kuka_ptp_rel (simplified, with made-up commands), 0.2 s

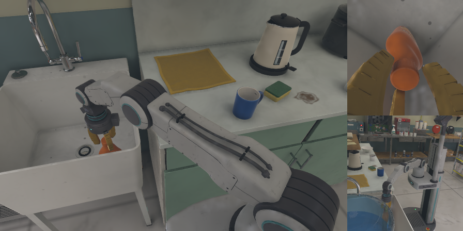R joints -38 77 42 61 166, 521 362 788, 0 0 -100, 79 -61 0, 49. Torso joints 495. Camera -28 231 1452, 68 -16 -71, -22 -97 1

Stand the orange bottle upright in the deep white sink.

PTP_REL {A1 0.01, A2 -0.01, A3 0.06, A4 -0.06, A5 -0.01}
GRIP(50.8)
